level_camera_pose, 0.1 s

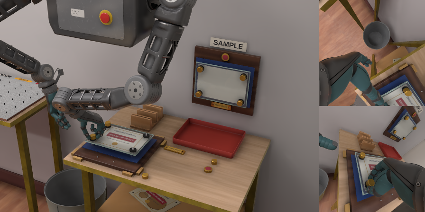R -258 952 1508, 0 100 0, 91 0 43, 19, tips 14 30 124, 23 64 126, 7 64 125, -10 43 56. L -361 931 1619, 78 50 -37, 45 -87 -21, 96, tips 15 12 123, 24 -106 124, 6 -106 125, -10 -41 66. Base. Camera 1025, 1 47 88, 100 -1 0
R436738627500600500591500543019t500500500i500500500m500500500r500500500 L410733655578550463545413479096t500500500i500500500m500500500r500500500 B500500500

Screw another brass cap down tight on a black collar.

R436738627500600500586500551029t500494500i500505500m500506500r500499503 Li500500501
